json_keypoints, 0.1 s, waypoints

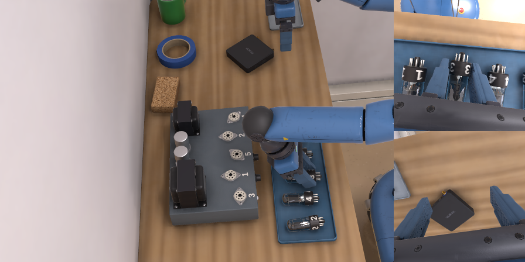R 508 -289 117, 0 0 -100, 0 100 0, 94. L 493 104 25, -48 5 -87, 11 99 0, 34. Camera 635 886 1217, 8 -62 -78, -99 2 -11
{"right": {"points": [507.7, -289.2, 236.9, 507.7, -346.2, 116.9, 507.6, -232.2, 116.9]}, "left": {"points": [550.4, 98.1, 130.4, 495.5, 131.0, 25.4, 489.7, 77.3, 25.4]}}

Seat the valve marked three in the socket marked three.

{"right": {"points": [507.4, -288.9, 237.2, 507.4, -345.9, 117.2, 507.4, -231.9, 117.2]}, "left": {"points": [550.3, 98.2, 130.4, 493.6, 114.3, 25.4, 491.5, 94.4, 25.4]}}
